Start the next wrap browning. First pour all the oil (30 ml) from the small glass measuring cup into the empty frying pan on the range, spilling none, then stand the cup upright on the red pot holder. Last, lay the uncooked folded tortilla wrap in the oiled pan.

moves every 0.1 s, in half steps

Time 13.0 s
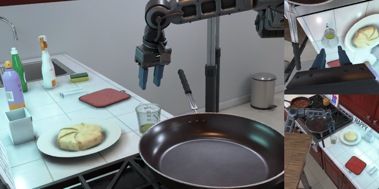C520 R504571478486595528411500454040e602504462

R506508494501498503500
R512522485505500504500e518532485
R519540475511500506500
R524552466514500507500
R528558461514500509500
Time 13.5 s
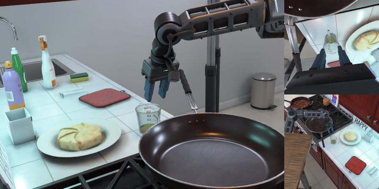C520 R508580472482592535411500454040e607513458

R524558466514500509500
R515556482511500506500
R504550501
R492546516
R489542519
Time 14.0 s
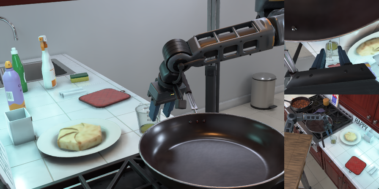C520 R509595470479589541411500454040e610525454

R492536518
R495522513
R499510508
hold
hold
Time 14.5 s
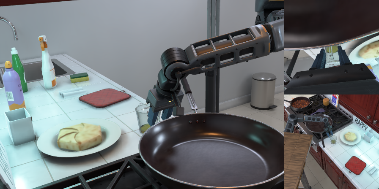C520 R509599472479589541411500454040e609528454

R499496502502500501460
hold
hold
hold
hold
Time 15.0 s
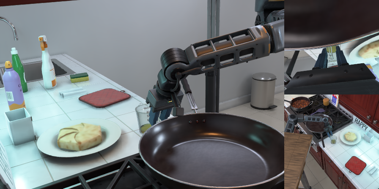C520 R508599472478588542411500454025e609528454

hold
hold
hold
hold
hold
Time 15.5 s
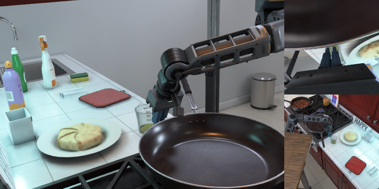C520 R508599472478588542411500454009e609528454

hold
hold
R499480502498504499500
R497458501496508499500
R494426500494514498500
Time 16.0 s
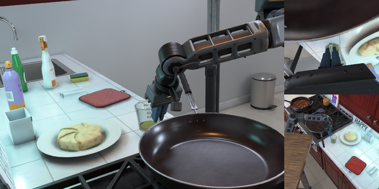C520 R508595472481590540409500458009e608526455

R492404497494518498500
R490388499494522498500
R491384497492524499500
R492392493491530501500
R496410486490534505500
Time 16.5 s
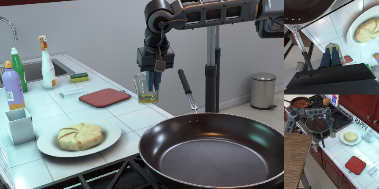C520 R506568469491593536402498480009e601512460

R501442484489536509500
R505468480490536511500
R507484479491536514500
R507486479493536514500
R510488478491536514500
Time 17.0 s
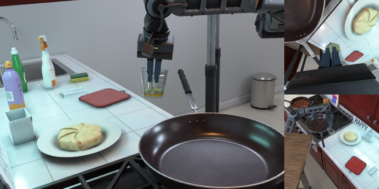C520 R507562464491595530402487513009e600510460

R508488477491536514500
R508488477491536514500
R508488477494536513500
R507488479492536512500
R507486479491536514500
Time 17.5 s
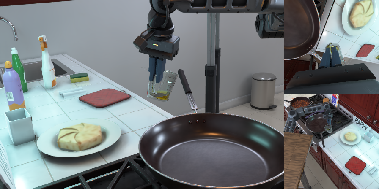C520 R508560457489596525414478546009e603511459

R507486479491536514500
R507488479493536514500
R507486479491536514500
R507486479491536514500
R507486479492536512500
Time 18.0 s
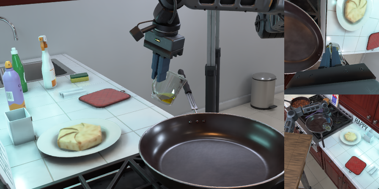C520 R510558451484596521437474573009e606512458

R507488479492536512500
R507488479491536514500
R507488479491536514500
R507486479491536514500
R507486479492536512500
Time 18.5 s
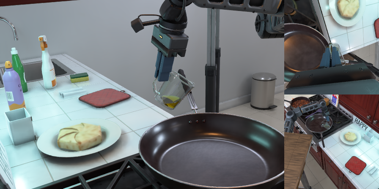C520 R511556445479596519468475591009e609514457

R507486479492536512500
R507486481491536514500
R507486481489536513500
R507486479489538513500
R505488479492538512500
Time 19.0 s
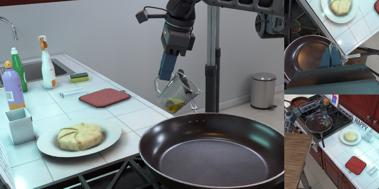C520 R513554439474595518503482598009e611517456

R507488479492536512500
R506486483491536514500
R507486481489536513500
R507486479491536514500
R507486481492536512500
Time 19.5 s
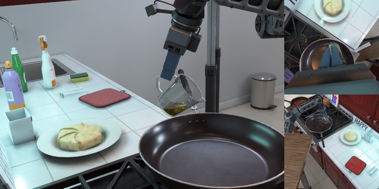C520 R514551433468593520536492593009e613519455

R508488484492532512500
R505488487492528510500
R506490489494520506500
R502492494496512505500
R502494501497506503500
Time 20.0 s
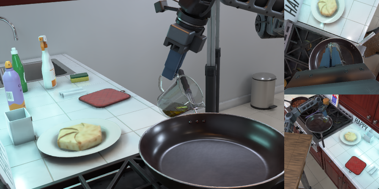C520 R514550430465591522553500585009e613521455

hold
R501494503
hold
hold
hold
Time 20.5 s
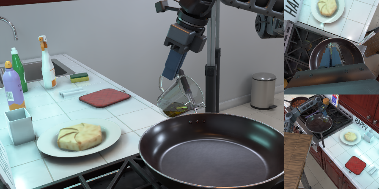C520 R515550430465591521554501584009e613521455

hold
hold
hold
hold
R504498499502500505500
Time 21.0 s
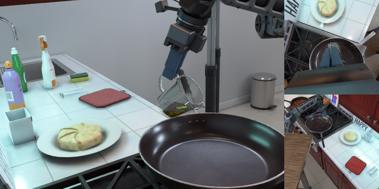C520 R515550430465591521554501584009e613521455

R510500497507500511500
R515506493512500519500
R518508489517502525500
R524510485519502530500
R526510486521500531500
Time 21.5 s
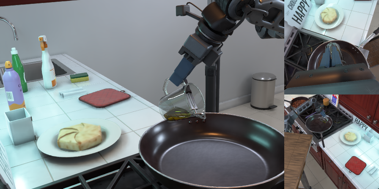C520 R519553427448579533554501584009e622531452

R526508486521500531500
R526506486520500533500
R526504486519500532500
R525504488519500530500
R526500486518500527500
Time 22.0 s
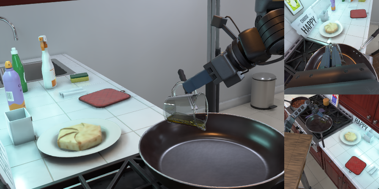C520 R525555423429554546554500584009e631548452

R526500486518500527500
R529498485519500530500
R528498486519500532500
R528496486519500532500
R529496485520500533500
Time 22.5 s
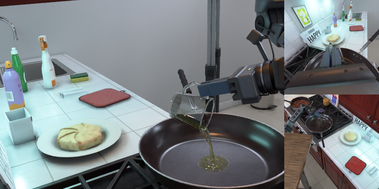C520 R533555418419525552554500584009e635562454

R529496485520502533500
R529496485520502533500
R529494485520500533500
R529494485520500533500
R528494486519500530500
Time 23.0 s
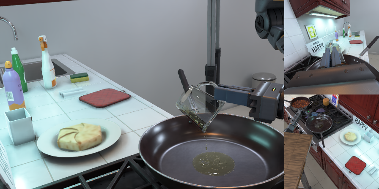C520 R540555413416492554555500584009e634574458

R524496487517500525500
R518496491512500519500
R510494495506500513500
hold
R501494503501500503500
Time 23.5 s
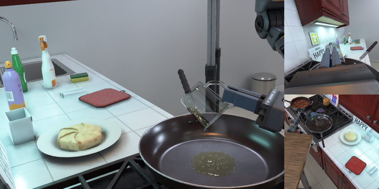C520 R544555411418478553555500584009e632578460

hold
hold
R501496503501500503500
hold
hold
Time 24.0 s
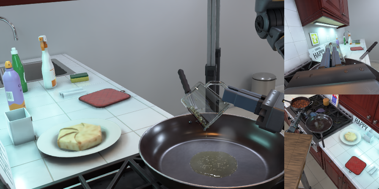C520 R544555411418478553554500584009e632578460

hold
hold
hold
hold
hold
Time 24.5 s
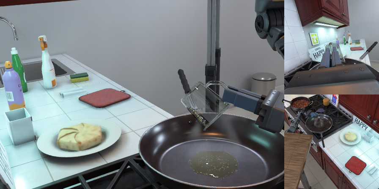C520 R544555411418478553554500584009e632578460

hold
R499494504
hold
hold
R499494502
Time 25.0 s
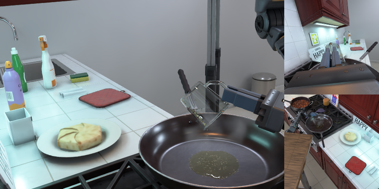C520 R544555411418478553554500584009e632578460

hold
hold
hold
hold
hold
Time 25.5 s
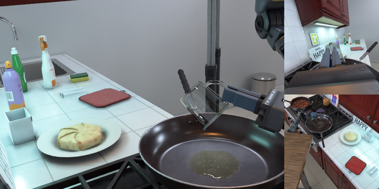C520 R544555411418478553554500584009e632578460

hold
hold
hold
hold
hold
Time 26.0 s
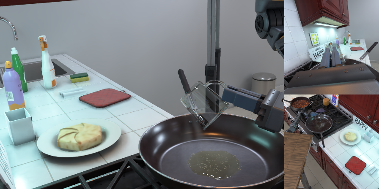C520 R544555411418478553554500584009e632578460

R494494506499500497500
R488492511495500490500
R480490516488500481500
R474488519483500475500
R471486522482500473500
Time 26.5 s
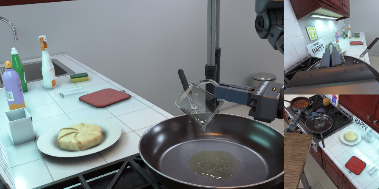C520 R539554414416496555555500584009e633574458

R469486521481500470500
R467484522480500467500
R467482522480500467500
R469484523480500467500
R471484522480500467500
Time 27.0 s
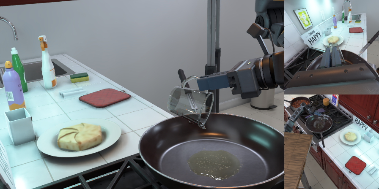C520 R531551419420531552555500584009e634560454

R471484522480500467500
R471484524479502469500
R472486526478508471500
R472486531478514473500
R474488533476520477500
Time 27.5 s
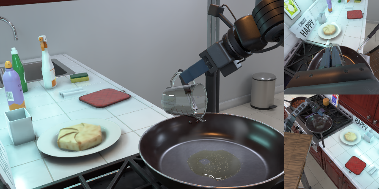C520 R523549426436561547560501580009e628544452

R476488534477524479500
R477490535477526481500
R477488536479526482500
R477488535479526480500
R477488535477526479500
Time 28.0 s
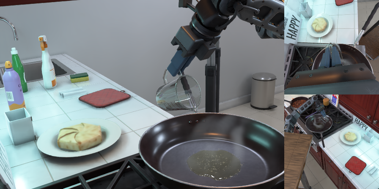C520 R517548434460580545578503563009e614530453

R477488535477526481500
R477490535477528481500
R478494539478528484500
R478500545477528488500
R483508549475530491500
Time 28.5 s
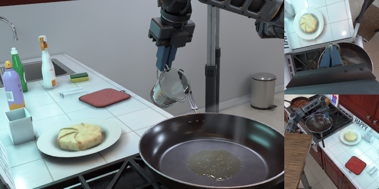C520 R512548444482592534591503541009e601521457

R483512555474532495500
R484516558475530498500
R484516558475530498500
R482518557475532498500
R482516559475532500500
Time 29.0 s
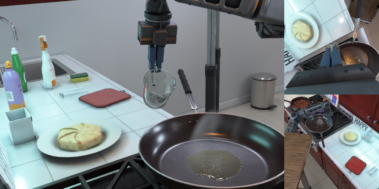C520 R507554458491598516599507512009e599519459

R482516559477532500500
R482514559477532498500
R482516559475530498500
R481516561475530500500
R479516567475532500500
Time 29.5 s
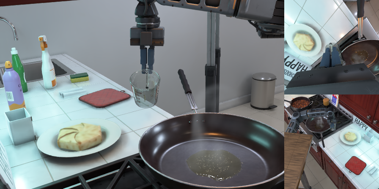C520 R502559474493600496598506483009e594517461

R474516576477532500500
R469516589477530500500
R468516599478528503500
R465514608480524504500
R464512610483520505500
